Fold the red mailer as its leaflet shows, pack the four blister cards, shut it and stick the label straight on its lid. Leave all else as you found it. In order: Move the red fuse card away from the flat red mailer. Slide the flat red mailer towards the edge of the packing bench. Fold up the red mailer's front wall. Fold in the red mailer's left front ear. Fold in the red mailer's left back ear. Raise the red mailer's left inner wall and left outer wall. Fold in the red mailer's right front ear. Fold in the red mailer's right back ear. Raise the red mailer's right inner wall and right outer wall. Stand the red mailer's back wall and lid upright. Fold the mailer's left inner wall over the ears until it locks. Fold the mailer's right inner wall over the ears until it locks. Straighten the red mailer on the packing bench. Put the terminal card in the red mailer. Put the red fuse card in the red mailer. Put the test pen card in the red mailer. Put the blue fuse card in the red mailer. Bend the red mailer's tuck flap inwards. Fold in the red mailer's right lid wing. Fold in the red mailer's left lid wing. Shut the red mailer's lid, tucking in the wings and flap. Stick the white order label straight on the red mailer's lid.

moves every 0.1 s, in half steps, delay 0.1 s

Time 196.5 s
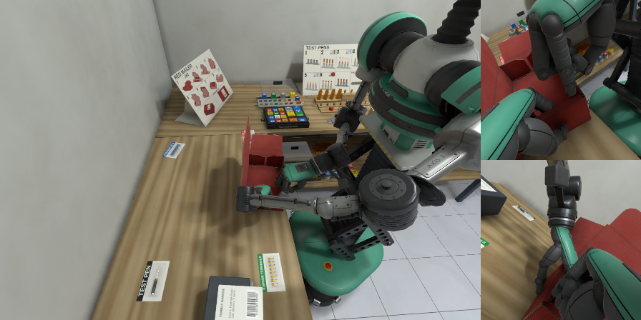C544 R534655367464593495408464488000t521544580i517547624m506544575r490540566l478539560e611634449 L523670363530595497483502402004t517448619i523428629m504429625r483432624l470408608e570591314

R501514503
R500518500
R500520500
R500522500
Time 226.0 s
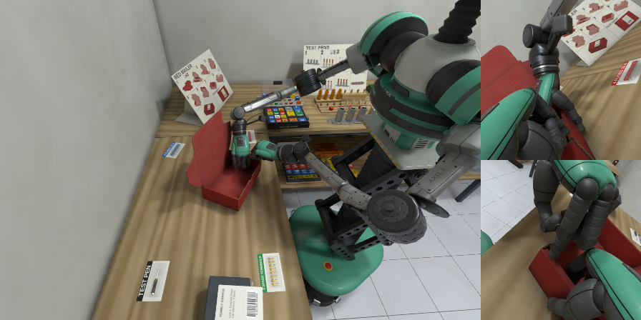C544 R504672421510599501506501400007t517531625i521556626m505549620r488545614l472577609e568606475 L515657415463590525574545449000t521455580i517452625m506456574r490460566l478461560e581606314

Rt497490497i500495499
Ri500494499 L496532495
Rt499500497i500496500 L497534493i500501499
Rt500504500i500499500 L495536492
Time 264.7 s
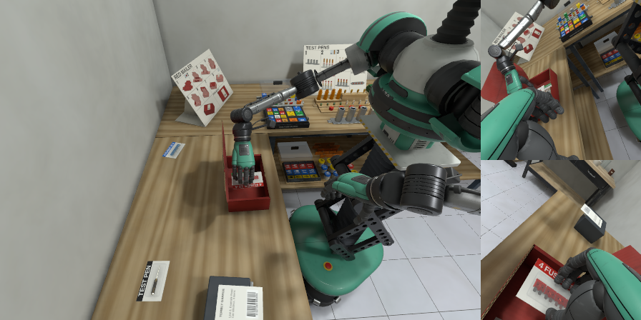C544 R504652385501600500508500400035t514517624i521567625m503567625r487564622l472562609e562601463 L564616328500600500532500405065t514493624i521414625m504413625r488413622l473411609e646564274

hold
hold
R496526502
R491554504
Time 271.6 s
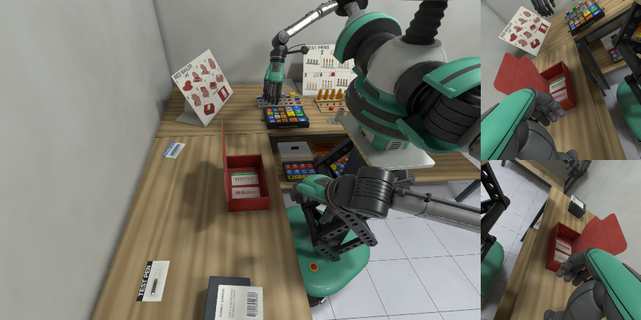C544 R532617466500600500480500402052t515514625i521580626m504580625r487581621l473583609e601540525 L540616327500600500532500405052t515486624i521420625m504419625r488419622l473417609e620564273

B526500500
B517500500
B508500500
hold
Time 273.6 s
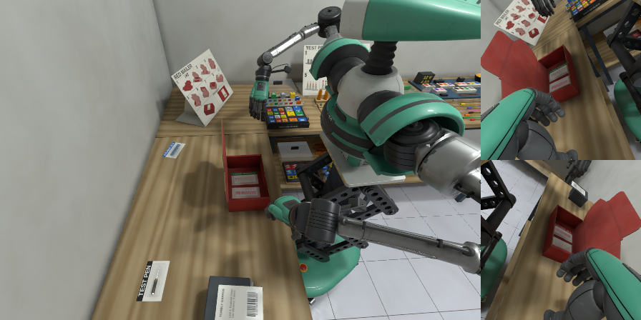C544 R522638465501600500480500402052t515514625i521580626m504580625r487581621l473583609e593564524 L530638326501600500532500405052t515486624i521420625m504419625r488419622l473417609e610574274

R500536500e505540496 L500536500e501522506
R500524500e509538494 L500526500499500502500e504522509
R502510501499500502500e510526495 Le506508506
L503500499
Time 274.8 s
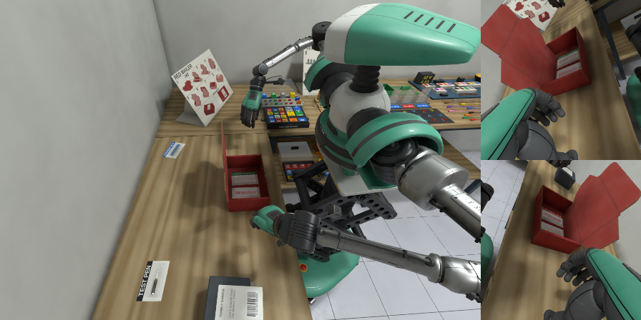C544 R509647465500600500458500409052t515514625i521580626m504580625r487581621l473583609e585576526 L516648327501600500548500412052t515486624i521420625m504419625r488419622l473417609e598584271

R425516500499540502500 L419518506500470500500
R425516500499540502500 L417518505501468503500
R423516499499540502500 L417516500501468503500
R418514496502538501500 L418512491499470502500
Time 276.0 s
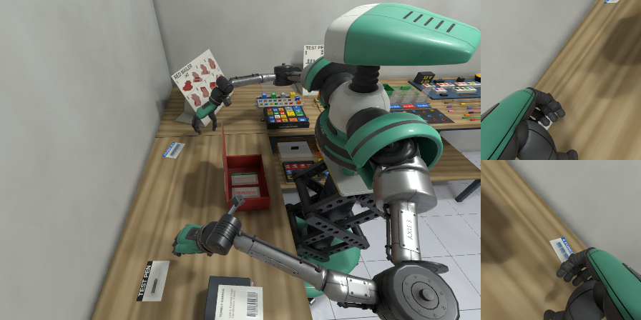C544 R453655459501600500403501474052t515514625i521580626m504580625r487581621l473583609e543617511 L464654317500600501593500463052t515486624i521420625m504419625r488419622l473417609e563606277

R405506479502540501500 L423508469499470502500
R405506479502540501500 L423506469499470502500
R407504480502538501500 L425504470499470502500
R419504483502532501500 L434504473499474502500
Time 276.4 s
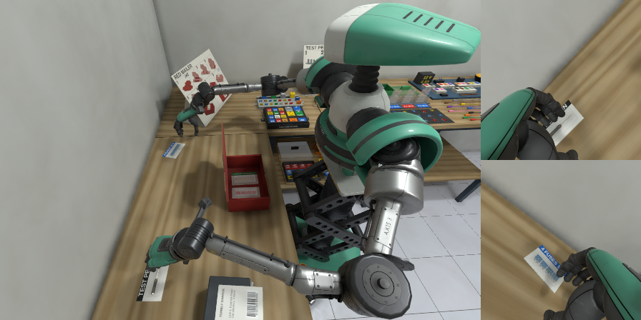C544 R432656455501600500400501503052t515514625i521580626m504580625r487581621l473583609e527620493 L447655310500600501599500484052t515486624i521420625m504419625r488419622l473417609e550610284

R434504485501528503500 L445502478499478502500
R450502490501522503500 L458500484497484501500
R465500492502514501500 L471500489497488501500
R482498496502508501500 L485500493
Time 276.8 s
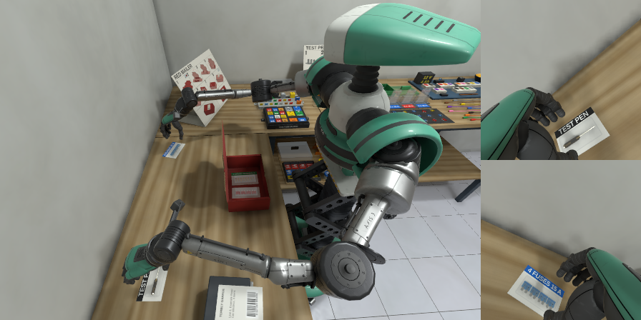C544 R418657452501600500402501521052t515514625i521580626m504580625r487581621l473583609e519618481 L436656306500600500600500499052t515486624i521420625m504419625r488419622l473417609e543611290

hold
R500498500
hold
hold
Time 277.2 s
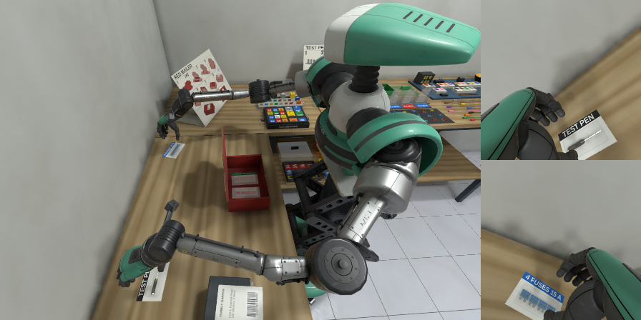C544 R417657451501600500403501524052t515514625i521580626m504580625r487581621l473583609e519618480 L435656305500600500600500500052t515487624i521420625m504419625r488419622l473417609e542611290

hold
hold
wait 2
R503528502 L501528498
R505558503 L499558497
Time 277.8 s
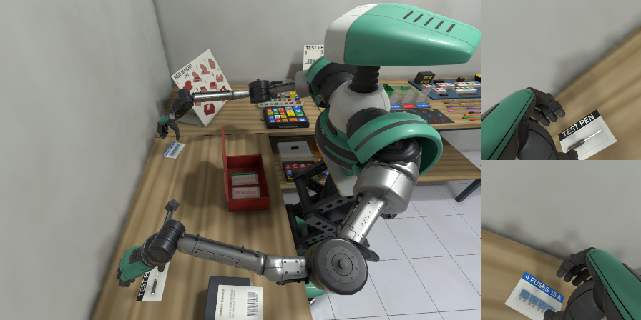C544 R417659452500600500403500524052t515514625i521580626m504580625r487581621l473583609e519619480 L435658305500600500600500500052t515487624i521420625m504419625r488419622l473417609e542611290

R503570502 L500572500e499518509
R500564500 L500564500
R500546500 L503544499
R503526499 L502526501
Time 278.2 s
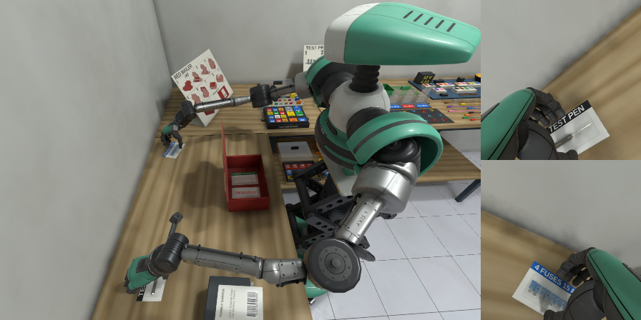C544 R417673452501600500403501523052t515514625i521580626m504580625r487581621l473583609e521623478 L435672305500600500600500500052t515487624i521420625m504419625r488419622l473417609e542615292

R503514499 L500516500
R500514500 L502514501
L502508501
L500508500
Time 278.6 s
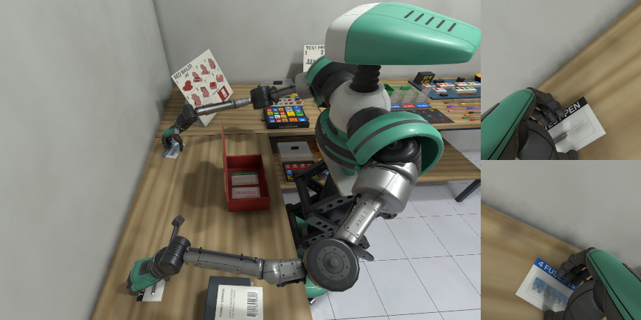C544 R418674452500600500403500523052t515514625i521580625m504580625r487581621l473583609e521624478 L435674305499600500600501501052t515487624i521420625m504419625r488419622l473417609e542616293

R500508500i500501500
Lm501501501
Rt500503500i500497500m500498501r500497500l500498500 Lt500497501i500502501m501502501r500503500l500505500
R500504500t500505499i500495500m500495500r500495500l500496500 L500506500t500495500i500505500m500505500r500505499l500507500
Rr500495500 L500504500t500495500i500505500m500505500r500505499
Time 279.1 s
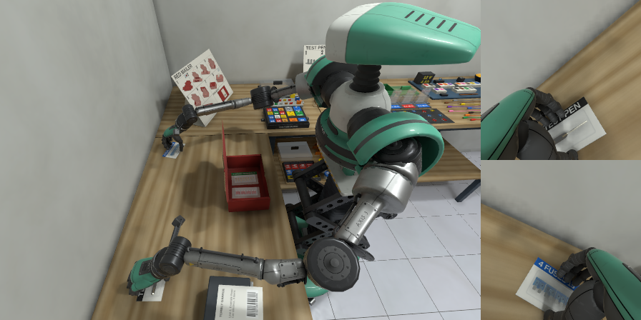C544 R417674452499600500403499523048t515516625i521578625m504579625r487578621l472581609e521624478 L435674305499600500600501501048t515484624i521421626m504421625r488422622l473421609e542616293

Rt500505500i500495500m500495500r500495500l500496500 L503504499t500496500i500505500m500505500r500505500l500506500
Rt500499500i500495500m500495500r500495500l500496500 Lt500501500i500505500m500505500r500504500l500506500
Rm500496500r500495500l500496500 Lm500505500r500504500l500506500
Ri500494500m500495500r500495500l500496500 Li500505500m500505500r500505500l500505500
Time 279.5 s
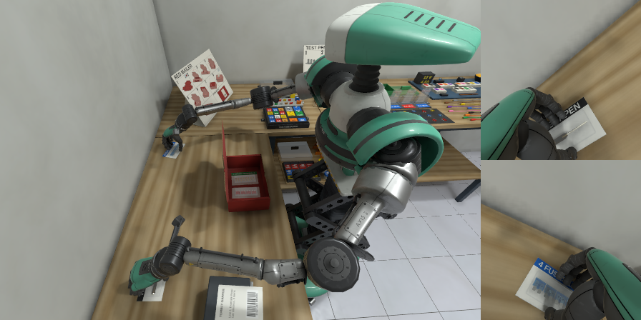C544 R417674452499600500403499523042t515516624i521574626m504573625r487572621l472576609e521624478 L435674305499600500600501501042t515483624i521425625m504428625r488428621l473429609e542616292

Ri500494500m500495500r500495500l500496500 Li500505500m500505500r500505500l500505500
R502504501i500494500m500495500r500495500l500496500 Li500505500m500505500r500505500l500504500
Ri500494500m500501500r500495500l500495500 Li500505500m500499500r500505500l500505500
Ri500495500m500502500r500495500l500495500 Li500506500m500499500r500502500l500504500
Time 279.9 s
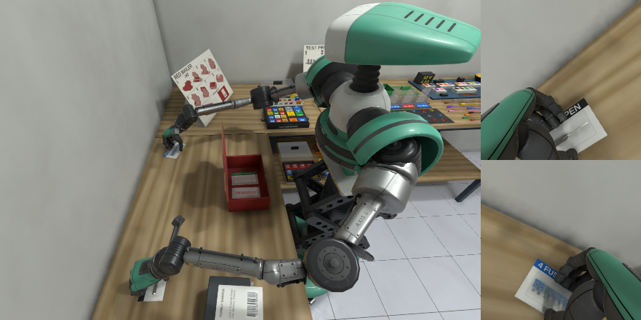C544 R417674452500600500403500523039t515515624i521568626m504568625r487566621l472571609e521624478 L435673305499600500600501500040t515485624i521428626m504432625r488433622l473434609e542616293

Rt500502500i500499500m499500500l500495500 Li500506500r500499500l500504500
Rt500507500i500497499m500497500r500499500l500495500 Li500506500l500504500
Rt500512499i500496499m500496500r500499500 Li500506500l500504500
Rt501514498i500494498m501496499r500498499 Li500507500l500504500
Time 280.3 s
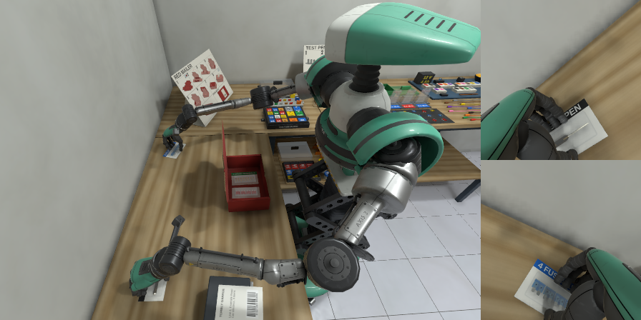C544 R417674452500600500403500523037t515516625i521567626m504568625r487565622l472565609e521624478 L435673305499600500600501501039t515486624i521433626m504430625r488432622l472439609e542616292

Lt500493500i500504499m500501500r500501500l500497500
R500504500t500514498i500492498m500496499l500498500 Lt500488499i500505498m500502499
Lt501484498i500507497m500503499r500502500
hold
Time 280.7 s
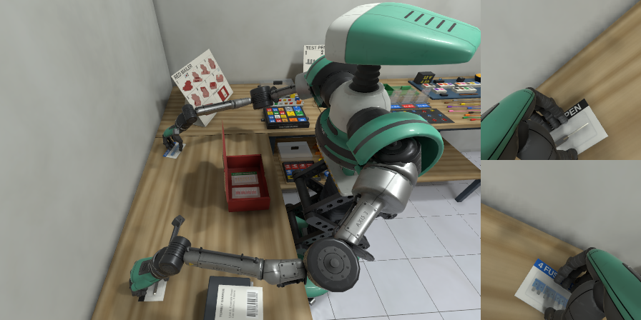C544 R418674452500600500403500523035t515517624i521567625m504567625r487565622l472563609e521624478 L435673305499600500600501501036t515483625i521433626m504432625r488433622l472437609e542616292

R500500500 L500502500t501487498r500502499
R500484500 L500484500
R500462500e496484514 L500462500501502498500i499508498
R502440501 L511426505500504500500
R506432501 L527410510500508500500
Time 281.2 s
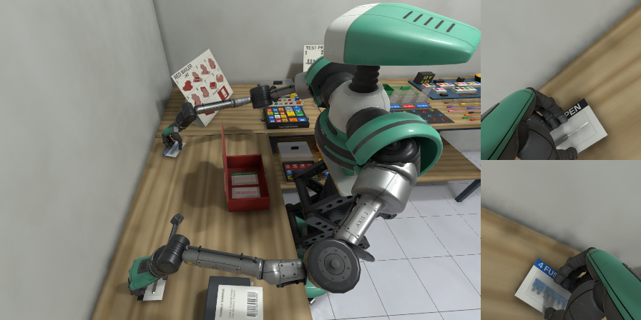C544 R417669452500600500403500523035t515517624i521567625m504567626r487564621l472563609e520621480 L435668305500600501600500500035t515483624i521433626m504432625r488433621l472437609e543614290

R514444500500496500500 L539430513500514500500
R523468500500492500500 L550468517501516498500
R527480502500490500500 L553486521501518498500e541486469
R526482500500488500500 L553488521500518500500e540484470
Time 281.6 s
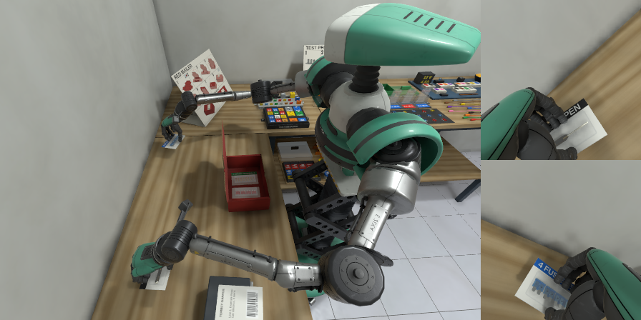C544 R421659452500600500402500520035t515517624i522567625m504567626r487564621l472563609e522620485 L444656309500600500599500490035t515483624i521433626m504432625r488433621l472437609e551610283

R528486501500488500500 L555490522500518500500
R531490500500490500500 L556496520501518498500
R532492501500488500500 L556496520503518499500
R531494500498488499500 L555494522503518499500
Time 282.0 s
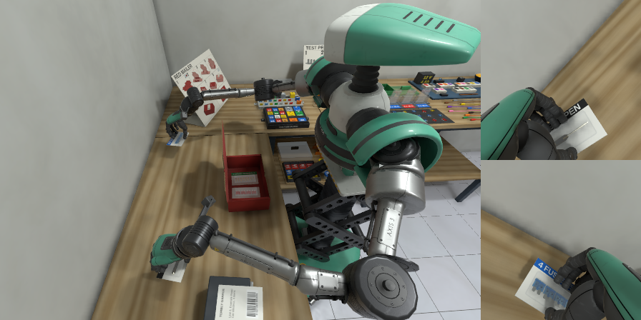C544 R427656452500600501401500511035t515517624i522567625m504567626r487564621l472563609e526621492 L456655313500600500597500476035t515483624i521433626m504432625r488433621l472437609e560607278

R531496500498488499500 L555496522501518498500
R529496502501488498500 L553496521500518500500
R529496502500488500500 L556498520500518500500
R531498500500488500500 L556496520501518498500
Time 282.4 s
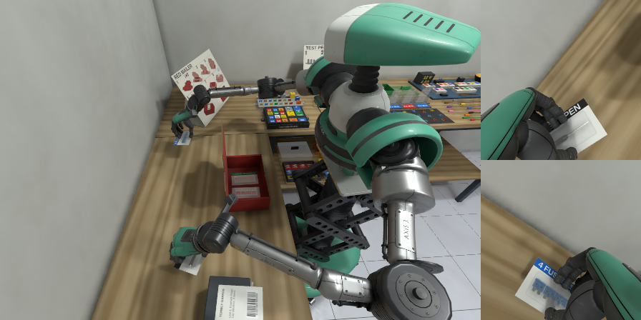C544 R434655452500600501400500502035t515517624i522567625m504567626r487564621l472563609e531621497 L468654318499600500593501463035t515483624i521433626m504432625r488433621l472437609e569604274

R532498501500488500500 L555496522501518498500
R532498501500490500500 L553496521500518500500t499488498r500501500
R531498500498490499500 L555498522500518500500
R531496500499488497500t502514498m500495498r501500500 L555496522501518498500
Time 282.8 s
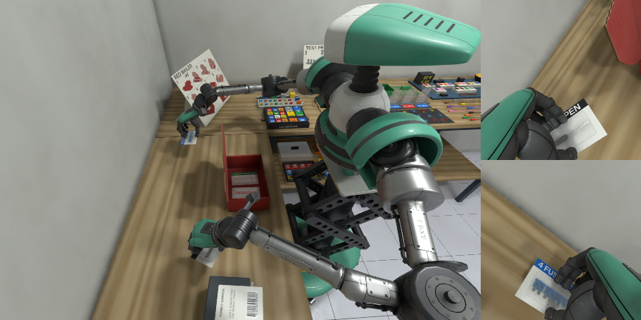C544 R441655452500600500400500494035t515517624i522567625m504567626r487564621l472563609e535621502 L480653323499600500587500451035t515483624i521433626m504432625r488433621l472437609e576600272

R529496502501488498500e518488523 L555496522501518498500
R531498500500488500500 L553498524500518500500
R531498500500488500500 L552498526500518500500
R531498500500488500500 L552496526501518498500
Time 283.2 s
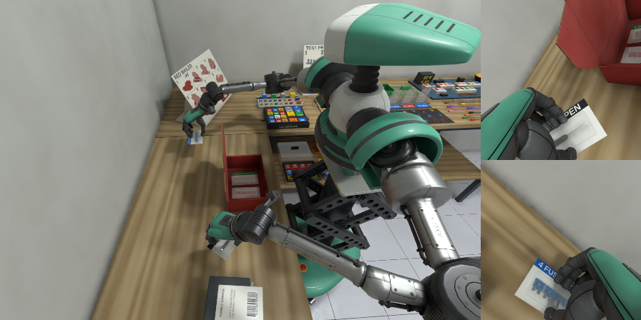C544 R447655452500600500401500484035t516517625i522567625m504567625r488564621l472563609e540619507 L492653328499600500579500439035t514483624i521433626m504432625r488433622l472437609e583595271

R529498502500488500500 L546496531501520498500
R531498500498488499500 L542498538501520498500
R531498500500488500500 L538498540500518500500
R531496500500488500500 L537496542500518500500
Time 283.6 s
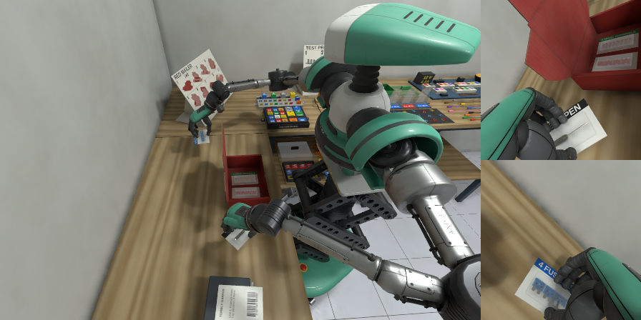C544 R454655452500600500403500475035t516517625i522567625m504567625r488564621l472563609e544617511 L502652336500600500570500428035t514483624i521433626m504432625r488433622l472437609e586592270

R531498500500488500500 L529496548500518500500
R531498500500488500500 L518498554500518500500t501488498i500508498m500502499
R529498502500490500500 L515500556501518498500
R529498502499490497500 L513500555501518498500
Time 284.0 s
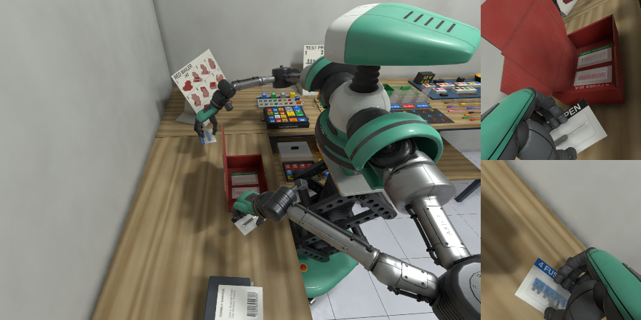C544 R461654453499600501406500467035t516517625i522567625m504567625r488564621l472563609e549615515 L508652346500600500559500419035t515483624i521433626m504432625r488433622l472437609e582596271

R531498500499488497500 L508498559502518501500
R531498500500488500500 L502498560502518501500e449532513
R531498500500488500500 L499498558500518500500e444532517
R531498500500488500500 L497498557500518500500e441530522
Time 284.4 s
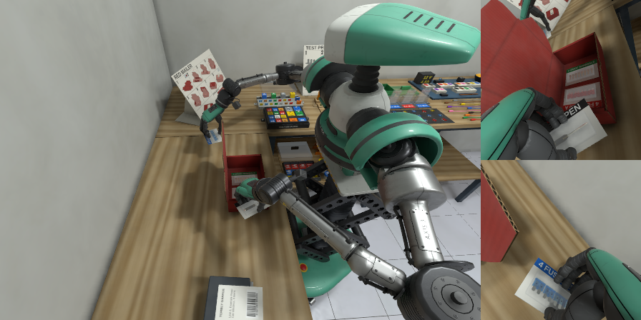C544 R467654453500600501409500459035t516517625i522567625m504567625r488564621l472563609e554612519 L509652359500600501548501412035t515483624i521433626m504432624r488433622l472437609e571603273

R531498500500488500500 L496500559500518500500e442534525
R531498500500488500500 L495500558500518500500
R531496500500488500500t500514498r500501501 L494498560500518500500
R531498500498488499500 L494498560502518501500
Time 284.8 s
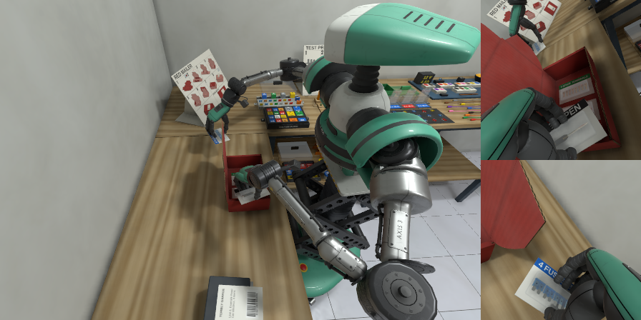C544 R474653453500600501413500451035t516517625i522567625m504567625r488564621l472563609e559608522 L508652372500600500535500406035t515483624i521433626m504432624r488433622l472437609e558611280

R531498500498488499500 L494498560502518501500
R531498500500488500500 L493498557500516500500
R531498500501490498500r500499500 L493498557499516502500
R532498498500488500500 L492498559501518503500
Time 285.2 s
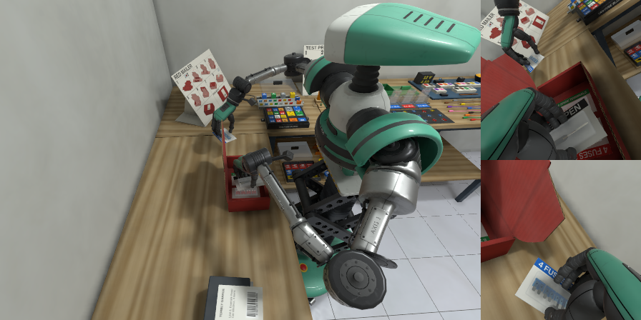C544 R481653453500600500418500443035t515517625i522567625m504567625r488564622l472563609e563603524 L506651385500600500522500402035t515483624i521433626m504432624r488433622l472437609e546616289

R534498498500486500500 L492498566502518501500
R536498499500486500500 L491498572500516500500
R532496498500488500500 L492500561500512500500
R523498500500492500500 L495498546500508500500
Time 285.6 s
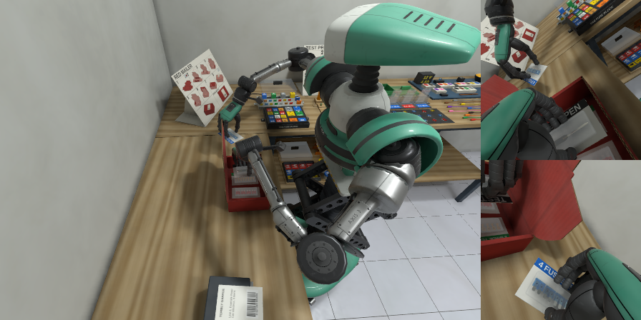C544 R488653452500600501424500435035t515517625i522567625m504567625r488564622l472563609e568596526 L504651399500600500509500400035t515483624i521433626m504432624r488433622l472437609e536619301

R513498498498496499500 L498498522
hold
L498500499
hold
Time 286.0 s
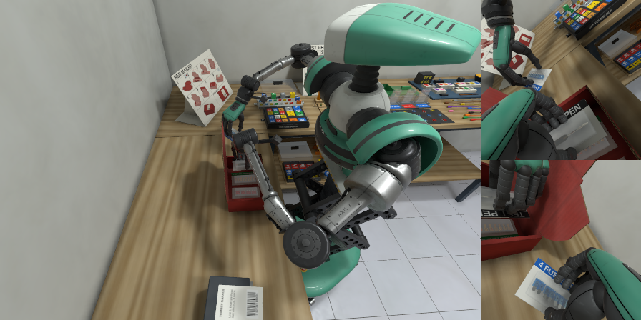C544 R490652452500600500426500433035t515517625i522567625m504567625r488564622l472563609e569595526 L503651403500600500507500400035t515483624i521433626m504432624r488433622l472437609e534619304

R500500500 L500506500e500496496
L498536496
L494566494
L498570496
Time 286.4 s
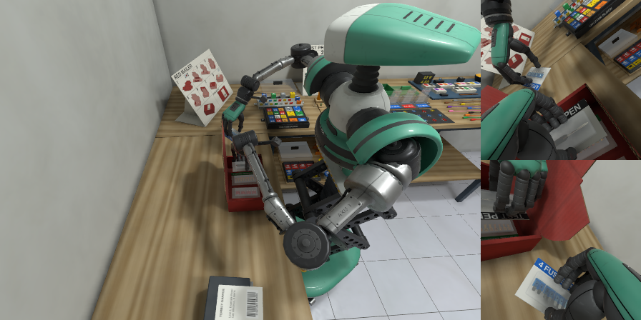C544 R490652452500600500425500433035t515517625i522567625m504567625r488564622l472563609e569595526 L503657403500600500507500400035t515483624i521433626m504432624r488433622l472437609e535622303

L501558498
L500544500
L500532500t502488498
L500516500
